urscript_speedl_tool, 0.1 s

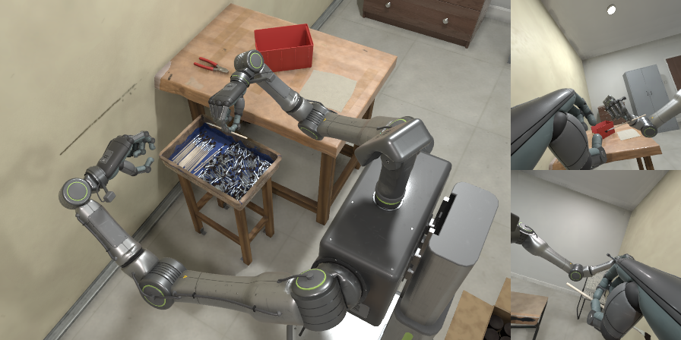R -146 1098 975, -9 74 -66, -54 -59 -60, 0, tips 22 47 129, 22 63 130, 8 54 74, -12 51 67, -26 50 61. L -351 1036 855, 64 63 44, -18 68 -71, 8, tips 21 -37 128, 21 -75 130, 7 -52 88, -12 -48 78, -26 -46 70. Camera 1601, -5 80 60, 100 6 0

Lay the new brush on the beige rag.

speedl(in_tool([-0.018, -0.225, -0.057, 0.19, -0.18, 0.21]), a=5) # right
rq_move(255) # right
set_thumb([0.000, 0.000, 0.000]) # right
set_index([0.000, 0.000, 0.000]) # right
set_middle([0.000, 0.000, 0.000]) # right
set_ring([0.000, 0.000, 0.000]) # right
set_little([0.000, 0.000, 0.000]) # right
speedl(in_tool([0.000, 0.000, 0.000, 0.00, 0.00, 0.00]), a=5) # left
rq_move(237) # left
set_thumb([0.000, 0.000, 0.000]) # left
set_index([0.000, 0.000, 0.000]) # left
set_middle([0.000, 0.000, 0.000]) # left
set_ring([0.000, 0.000, 0.000]) # left
set_little([0.000, 0.000, 0.000]) # left
